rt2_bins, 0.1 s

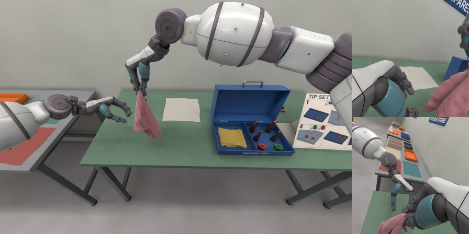R 657 139 353, -16 7 -98, 43 90 0, 0, tips 22 52 154, 33 66 156, 6 62 154. L 676 251 190, -13 -75 -64, -98 19 -1, 32, tips 21 -32 153, 30 -84 154, 6 -84 154. Base. Head 0 44. Camera 199 0 645, 72 0 -69, 0 -100 0

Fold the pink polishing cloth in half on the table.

0 128 128 128 128 128 128 255 128 128 128 128 128 128 128 128 128 129 126 128 128 128 126 195 128 124 127 128 130 128 128 129 128 128 128 128 128 128
